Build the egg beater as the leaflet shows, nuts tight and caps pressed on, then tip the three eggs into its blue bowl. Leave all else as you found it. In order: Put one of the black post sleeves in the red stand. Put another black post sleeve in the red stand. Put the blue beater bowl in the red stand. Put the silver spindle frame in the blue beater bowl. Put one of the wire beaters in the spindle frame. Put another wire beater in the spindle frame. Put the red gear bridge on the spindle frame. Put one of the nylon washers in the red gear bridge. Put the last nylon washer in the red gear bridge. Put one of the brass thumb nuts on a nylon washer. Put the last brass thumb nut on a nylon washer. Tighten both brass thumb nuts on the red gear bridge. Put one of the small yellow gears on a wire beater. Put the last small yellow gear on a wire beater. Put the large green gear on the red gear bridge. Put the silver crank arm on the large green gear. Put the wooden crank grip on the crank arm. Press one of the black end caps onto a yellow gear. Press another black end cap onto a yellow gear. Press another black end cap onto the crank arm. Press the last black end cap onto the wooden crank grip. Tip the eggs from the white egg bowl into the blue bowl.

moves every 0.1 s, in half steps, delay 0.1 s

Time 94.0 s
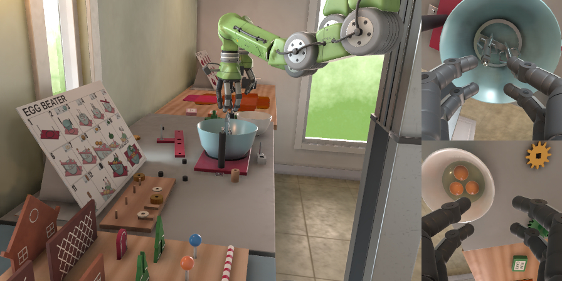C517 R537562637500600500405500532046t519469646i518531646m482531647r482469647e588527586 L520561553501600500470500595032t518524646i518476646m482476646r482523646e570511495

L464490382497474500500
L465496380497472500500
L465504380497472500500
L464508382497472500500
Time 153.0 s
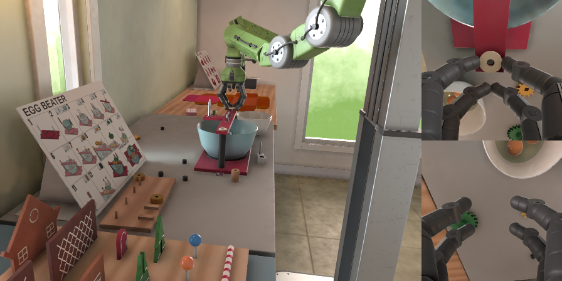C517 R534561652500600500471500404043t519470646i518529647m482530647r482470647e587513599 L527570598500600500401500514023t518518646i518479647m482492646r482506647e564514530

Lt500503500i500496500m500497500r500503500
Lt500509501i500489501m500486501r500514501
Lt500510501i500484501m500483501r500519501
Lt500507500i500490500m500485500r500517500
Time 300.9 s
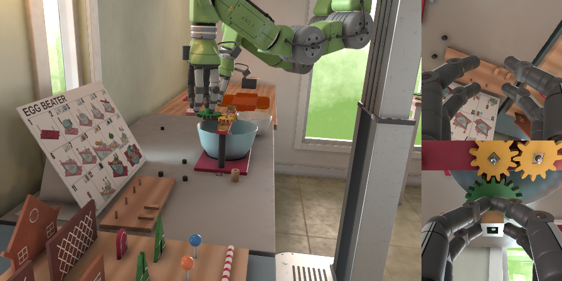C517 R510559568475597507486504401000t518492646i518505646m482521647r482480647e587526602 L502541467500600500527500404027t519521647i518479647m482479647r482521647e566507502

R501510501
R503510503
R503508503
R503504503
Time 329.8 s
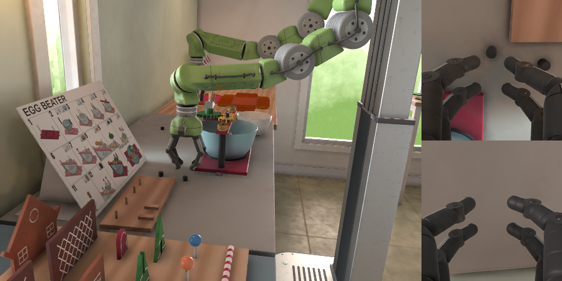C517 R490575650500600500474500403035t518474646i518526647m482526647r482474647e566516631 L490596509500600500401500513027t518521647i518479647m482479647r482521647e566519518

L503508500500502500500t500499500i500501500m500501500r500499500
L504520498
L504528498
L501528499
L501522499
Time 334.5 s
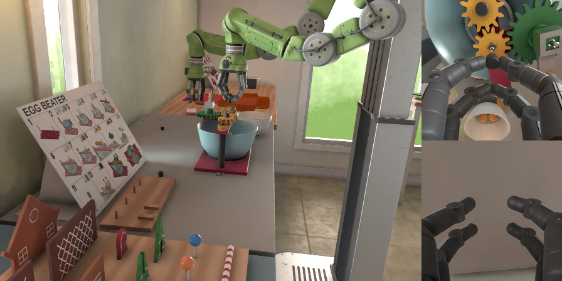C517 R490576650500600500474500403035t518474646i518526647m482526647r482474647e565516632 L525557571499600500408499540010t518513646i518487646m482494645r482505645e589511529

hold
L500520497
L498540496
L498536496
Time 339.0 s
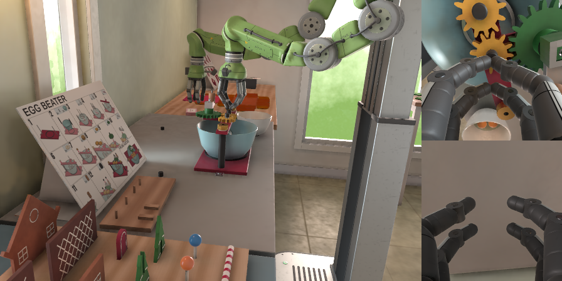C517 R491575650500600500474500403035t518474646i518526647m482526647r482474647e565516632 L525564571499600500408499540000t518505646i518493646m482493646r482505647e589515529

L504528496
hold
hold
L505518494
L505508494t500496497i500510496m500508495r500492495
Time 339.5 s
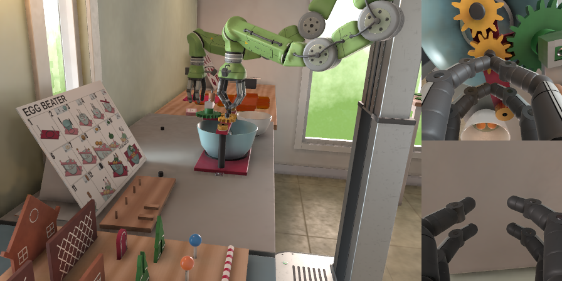C517 R491575650500600500474500403035t518474646i518526647m482526647r482474647e565516632 L524564571498600499408498540000t518503646i518492645m482493646r482504646e589515529

L505500494t500508500i500497500m500496499r500506499
L505490494t500516501i500487501m500487501r500515501
L504480496t500516501i500486501m500486501r500515501
L504476498t500510501
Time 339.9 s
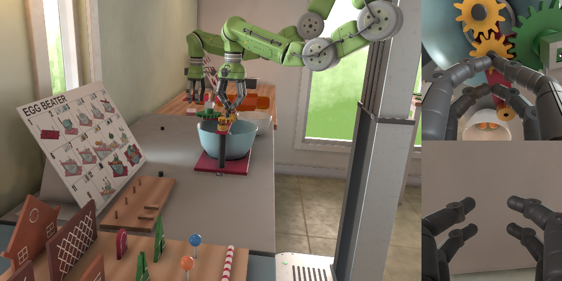C517 R490576650500600500474500403035t518474646i518526647m482526647r482474647e565516632 L525563570500600499408500540006t518511646i518490646m482490645r482510646e589514529

L504484498
hold
Lr500501500
hold
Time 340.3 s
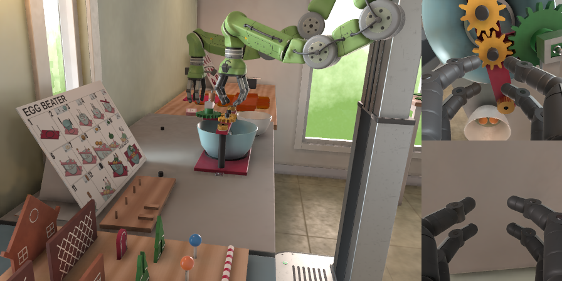C517 R491575650500600500474500403035t518474646i518526647m482526647r482474647e565516632 L525560570500600500408500540026t518521647i518479646m482479646r482520647e589513529

hold
hold
L499492486
L493484469
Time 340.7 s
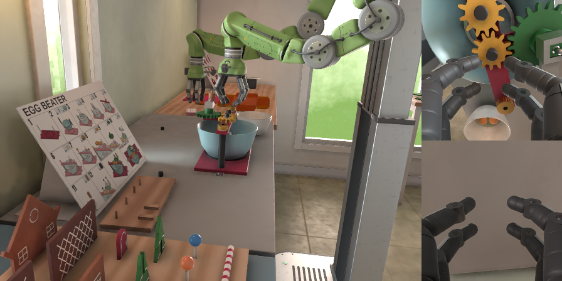C517 R490576650500600500474500403035t518474646i518526647m482526647r482474647e565516632 L525560570500600500408500540026t518521647i518479646m482479646r482521647e589513529

L480482442
L467488420
L452500409500496500500
L440514408500492500500
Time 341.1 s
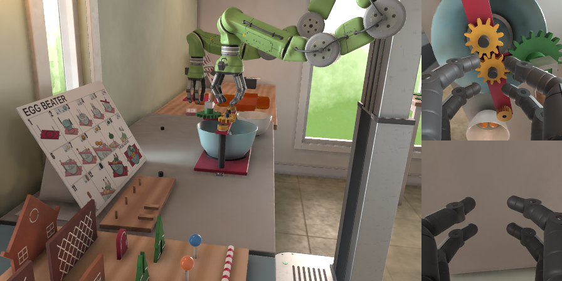C517 R490575650500600500474500403035t518474646i518526647m482526647r482474647e565516632 L520557560500600500408500540026t518521647i518479646m482479646r482521647e589511527

L429530418500488500500
L424544426499486501500e446506497
L421554435499484501500
L423560439499484501500
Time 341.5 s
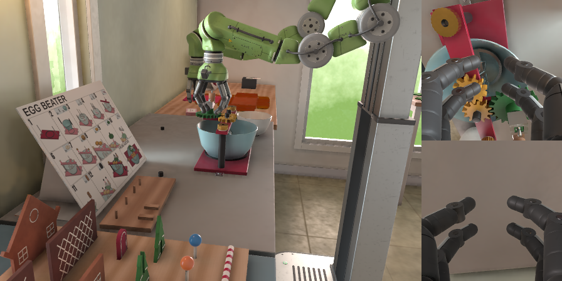C517 R490575650500600500474500403035t518474646i518526647m482526647r482474647e565516632 L506563542501600501406500533026t518521647i518479646m482479646r482521647e581512526

L425564443499484501500
L426568445497484503500
L428570446499484504500
L429572447500486503500
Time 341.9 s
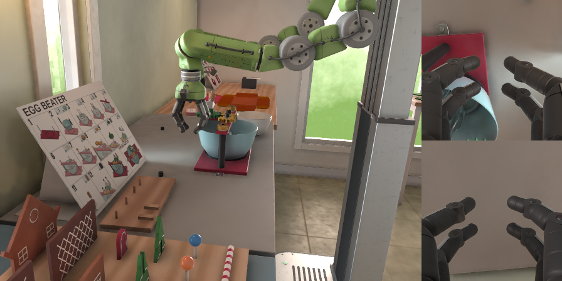C517 R490575650500600500474500403035t518474646i518526647m482526647r482474647e566516631 L490576530501600500402501522026t518521647i518479646m482479646r482521647e567514524

L432570450500490503500
L438564453499492504500
L453550463
L467534474
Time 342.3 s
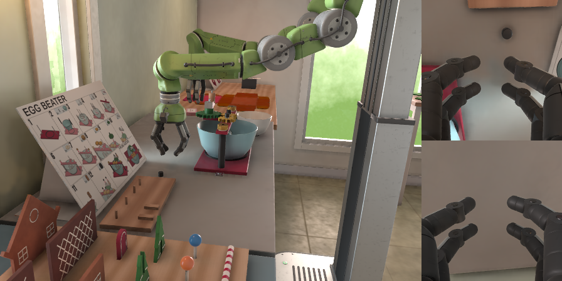C517 R490575650500600500474500403035t518474646i518526647m482526647r482474647e566516631 L476591519501600501401501514026t518521647i518479646m482479646r482521647e551513521

L484518488
hold
hold
hold
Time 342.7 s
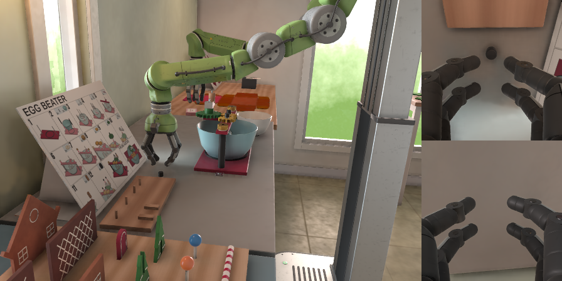C517 R490575650500600500474500403035t518474646i518526647m482526647r482474647e566516631 L471596516500600500401500513026t518521647i518479646m482479646r482521647e546512519

L503498500500500500500
hold
L503504500t500499500i500501500m500501500r500499500
L503516500
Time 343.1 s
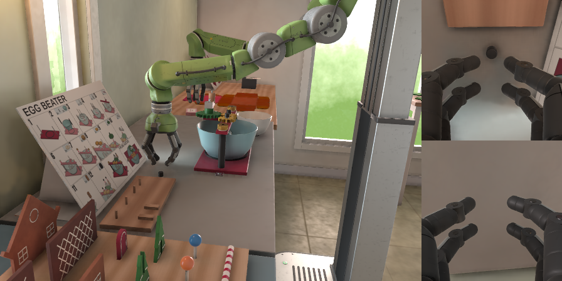C517 R490575650500600500474500403035t518474646i518526647m482526647r482474647e566516631 L471596516500600500401500513026t518521647i518479646m482479646r482521647e546512519

L503524500
L503528500
L503526500
L503520500
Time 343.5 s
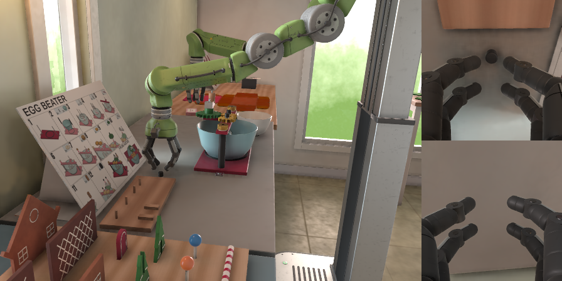C517 R490575650500600500474500403035t518474646i518526647m482526647r482474647e566516631 L471601516500600500401500513025t518520647i518480646m482480646r482520647e544512519

L501512501
L501506501
L503504500
hold
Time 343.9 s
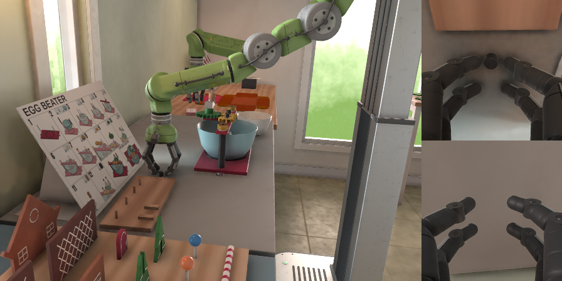C517 R490575650500600500474500403035t518474646i518526647m482526647r482474647e566516631 L471604516500600500401500513025t518520647i518480646m482480646r482520647e543512519

hold
Lt500497500i500502500m500502500r500498500
Lt500495500i500504500m500504500r500495500
Lt500495500m500504500
Lt500495500i500504500m500504500r500495500
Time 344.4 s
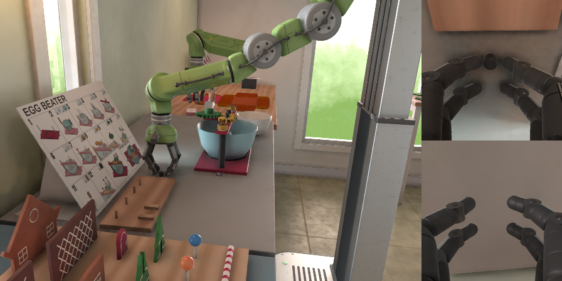C517 R490575650500600500474500403035t518474646i518526647m482526647r482474647e566516631 L471604516500600500401500513020t518517647i518481646m482481646r482518647e543512519

Lt500495500i500504500m500504500r500495500
Lt500495500i500504500m500504500r500495500
Lt500500499i500499500m500504500r500495500
Lt500500499m500504500r500495500
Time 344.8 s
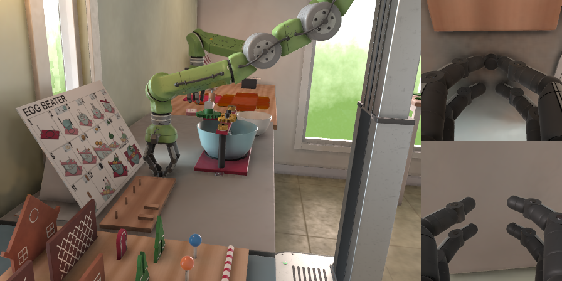C517 R490575650500600500474500403035t518474646i518526647m482526647r482474647e566516631 L471604516499600500401499513014t518513647i518484647m482486646r482512647e543512519

Lm500504500r500495500
Lm500504500r500495500
Lm500504500
Lm500505500
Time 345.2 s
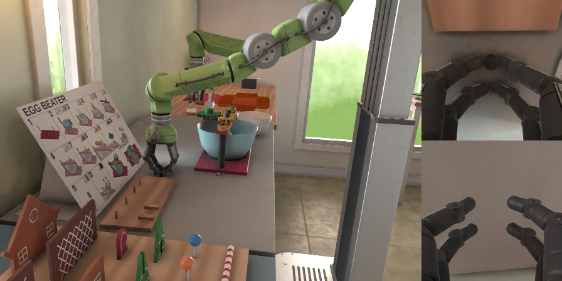C517 R490575650500600500474500403035t518474646i518526647m482526647r482474647e566516631 L471604516500600500401500513015t518514647i518483646m482491646r482507647e543512519

Li500501500m500501500
Lt500494498i500509497m500508496r500491496
Lt500489496i500516494m500515493r500484492
Lt500486494i500520492m500519490r500480489
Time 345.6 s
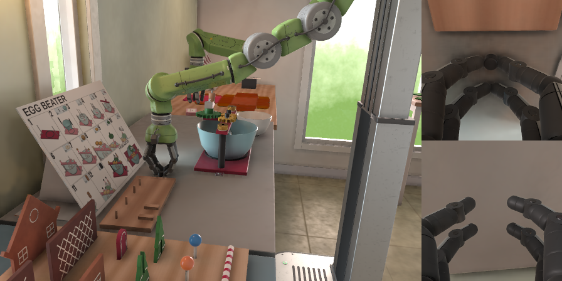C517 R490575650500600500474500403035t518474646i518526647m482526647r482474647e566516631 L471604516500600500401500513014t518513646i518484646m482493647r482505647e543512519

L504496501
L504480501
L504462501
L509452511r500481490
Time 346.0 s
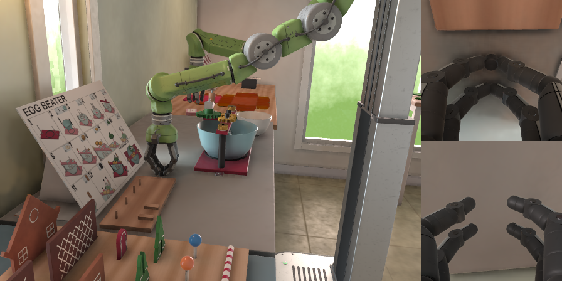C517 R490576650500600500474500403035t518474646i518526647m482526647r482474647e566516631 L471603516500600500401500513011t518512646i518486646m482494646r482504646e544513519

L520450526
L531438546
L539422562
L541412571
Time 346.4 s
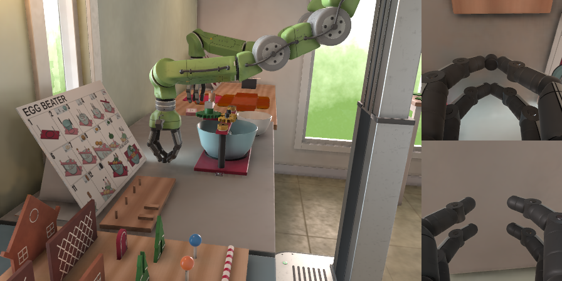C517 R490575650500600500474500403035t518474646i518526647m482526647r482474647e566516631 L474593521499600500401499513011t518512646i518486646m482493646r482504646e551514521

L542406576
L542406576
L541408577500502497500
L543412581
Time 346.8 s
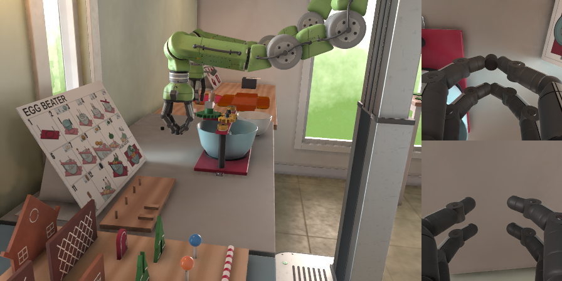C517 R490575650500600500474500403035t518474646i518526647m482526647r482474647e566516631 L483574536499600500401499513010t518512646i518486646m482493646r482504646e561513527

L547418585
L553428588e521468527
L559436590501502499500
L565448590
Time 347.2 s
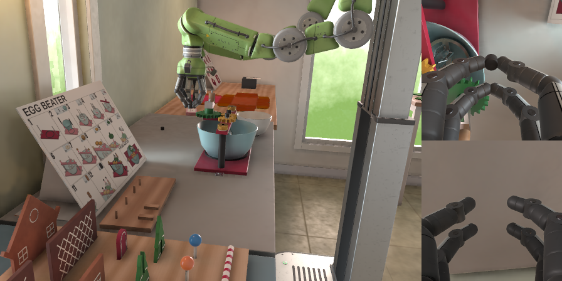C517 R490576650500600500474500403035t518474646i518526647m482526647r482474647e566516631 L492557553499600500401499514010t518512646i518486646m482493646r482504646e566508532

L564458587
L552470571
L538480550
L521492524
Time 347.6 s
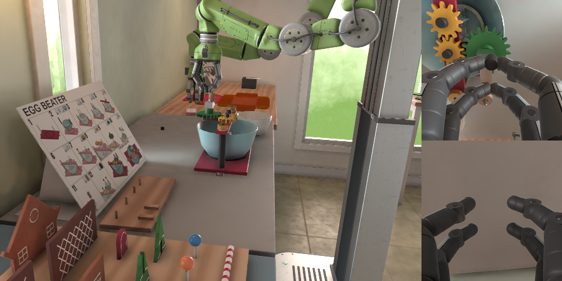C517 R490575650500600500474500403035t518474646i518526647m482526647r482474647e566516631 L504548571499600500401499515010t518512646i518486646m482493646r482504646e572504536

L509498508
hold
hold
L500506494
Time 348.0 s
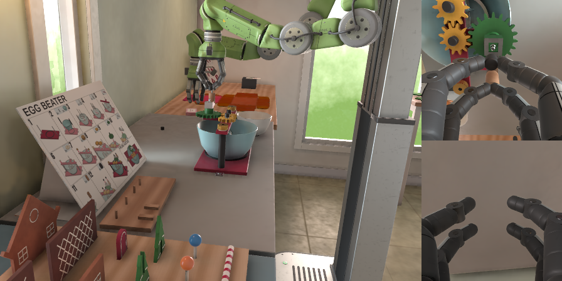C517 R490576650500600500474500403035t518474646i518526647m482526647r482474647e565516632 L507547574500600500401500515010t518512646i518486646m482493646r482504646e572504537

L498516493
L498524493
L498526496
L498522496
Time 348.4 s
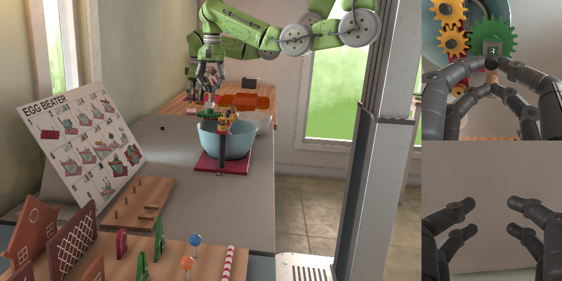C517 R490575650500600500474500403035t518474646i518526647m482526647r482474647e566516631 L506550573500600500401500515010t518512646i518486646m482493646r482504646e572506537

L501516496
L503512497
L504510498
L503508500
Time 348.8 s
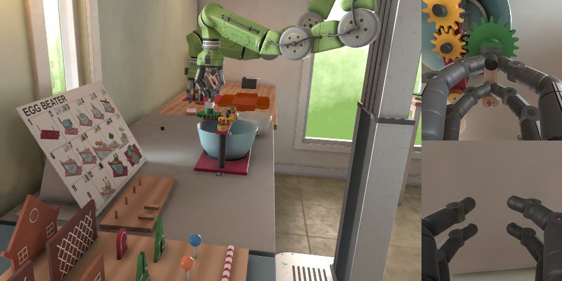C517 R490576650500600500474500403035t518474646i518526647m482526647r482474647e566516631 L506554573500600500401500515010t518512646i518486646m482493646r482504646e573508537

L501506499
hold
hold
hold
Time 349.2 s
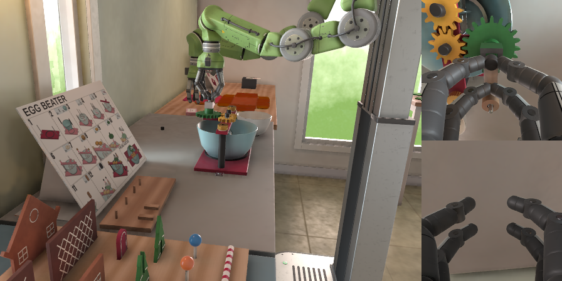C517 R490575650500600500474500403035t518474646i518526647m482526647r482474647e566516631 L506556573500600500401500515010t518512646i518486646m482493646r482504646e573509537

L501502499t500493498i500509497m500510496r500490496
L501506499t500501500i500501500m500501500r500499500
Li500499500m500499500r500501500
Lt500502500i500499500m500499500r500501500
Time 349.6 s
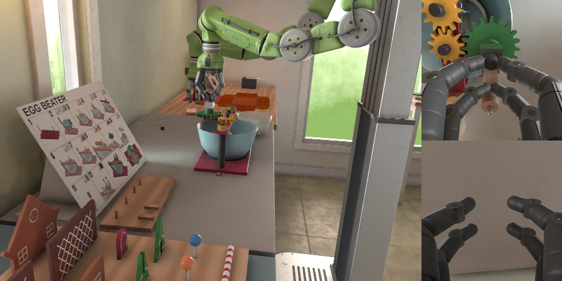C517 R490575650500600500474500403035t518474646i518526647m482526647r482474647e566516631 L506556573500600500401500515012t518513647i518485646m482493646r482505647e573509537

Li500498499m500498499r500502499
Lt500503499i500498499m500498499r500502499
Lt500506500i500493500m500490500r500510500
Lt500504500r500512500
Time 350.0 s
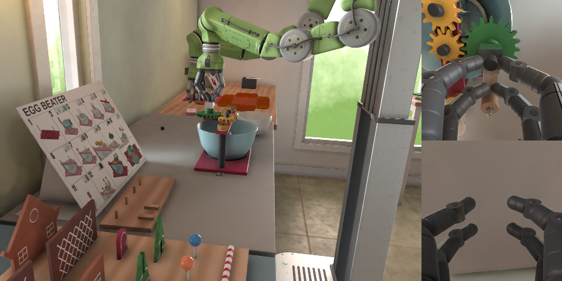C517 R490576650500600500474500403035t518474646i518526647m482526647r482474647e565516632 L506557573500600500401500515017t518515646i518483646m482491646r482507646e573509537

L504498498i500497501
L504496498t500498500i500502500m500503500r500496500
L504484498t500496500i500504500r500496500
L504472501i500505500
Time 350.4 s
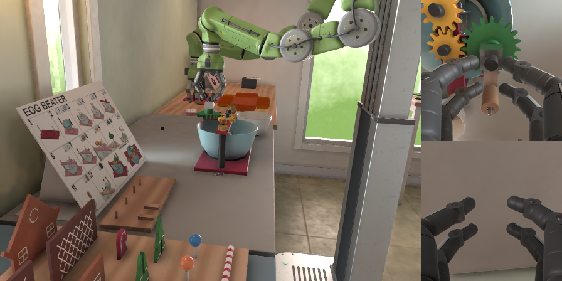C517 R490576650500600500474500403035t518474646i518526647m482526647r482474647e566516631 L506556573500600500401500515025t518518646i518478646m482483646r482517646e573509537

L503476500t500496500i500504500m500505500r500496500
L503488500t500496500i500504500m500504500r500496500
Lt500496500i500504500m500504500r500496500
L501500499t500496500i500504500m500505500r500495500
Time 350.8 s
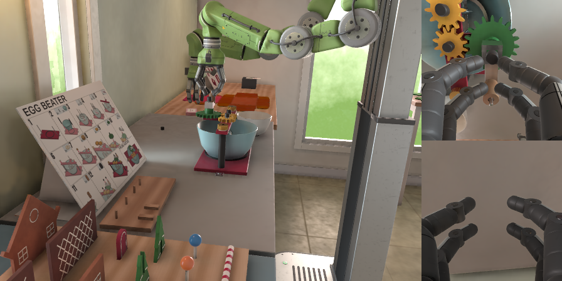C517 R490576650500600500474500403035t518474646i518526647m482526647r482474647e566516631 L506552573500600500401500515014t518513646i518483646m482489646r482511646e573507537

L501504499t500496500i500504500
L501506499t500496500i500504500m500505500r500496500
L504508498t500496500i500504500r500497500
L503510497t500496501i500504501
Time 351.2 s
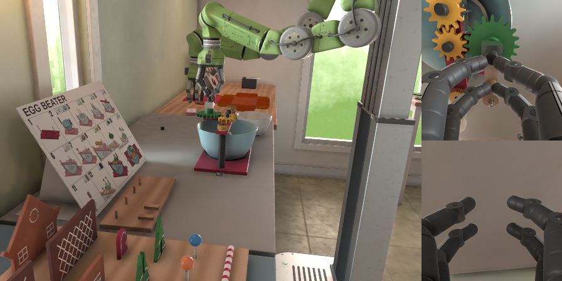C517 R490576650500600500474500403035t518474646i518526647m482526647r482474647e566516631 L506553573500600500401500515005t518508646i518488646m482493647r482507647e573508537

L504516498t500497500i500505500
L504522498i500506500
L504526496i500507499
L503526497
